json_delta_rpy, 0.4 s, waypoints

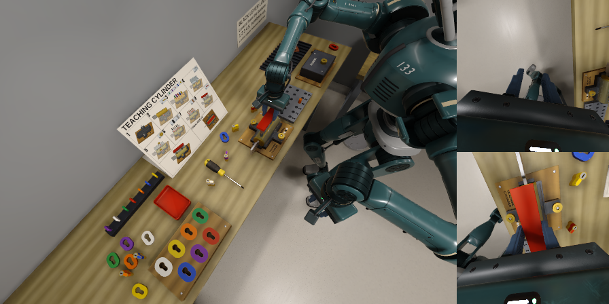R 473 46 148, 0 1 -100, 86 -51 0, 34. L 351 421 216, 0 0 -100, 50 -86 0, 36. Base. Camera 556 572 823, 9 -46 -88, -100 -7 -7

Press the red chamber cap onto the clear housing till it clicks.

{"right": {"position": {"x": 0.8, "y": 0.0, "z": -6.1}, "rotation": {"roll": 0.0, "pitch": 0.0, "yaw": 0.3}, "grip": 0.00}, "left": {"position": {"x": -0.2, "y": -0.3, "z": -0.2}}, "base": {"forward": 0.1, "left": 0.2, "turn_left": 0.0}}
